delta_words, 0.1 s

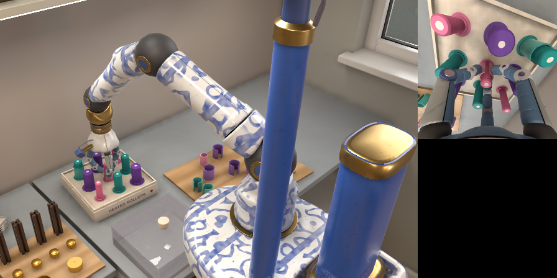R -291 892 1131, 0 100 0, -43 0 90, 20, tips 0 -19 145, 14 8 144, -16 9 145. Base. Camera 1750, 1 56 83, 100 -2 0

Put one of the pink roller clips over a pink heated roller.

R down 6 close 15t500507497i491496496m510494495 B500500500
